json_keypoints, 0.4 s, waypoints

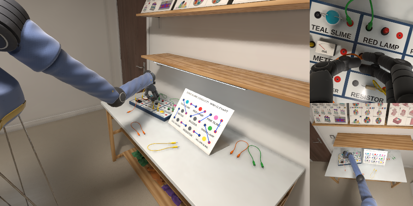R 906 -758 65, 20 -17 -97, -64 -77 0, 0, tips 0 -12 159, 15 11 161, -15 6 158. Base. Camera -502 -662 691, 90 -8 -42, -8 -100 1
{"arm": {"points": [881.3, -737.9, 181.1, 911.9, -750.0, 65.3, 899.2, -765.5, 65.3], "thumb": [0.0, -11.8, 158.6], "index": [15.2, 10.7, 160.6], "middle": [-15.2, 5.5, 158.1]}, "base": [0.0, 0.0, 0.000]}

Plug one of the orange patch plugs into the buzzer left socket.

{"arm": {"points": [878.3, -736.7, 173.4, 908.7, -749.1, 57.6, 895.9, -764.4, 57.5], "thumb": [0.0, -7.4, 156.3], "index": [15.2, 5.2, 158.0], "middle": [-15.2, 5.2, 157.9]}, "base": [0.1, 0.0, 0.000]}
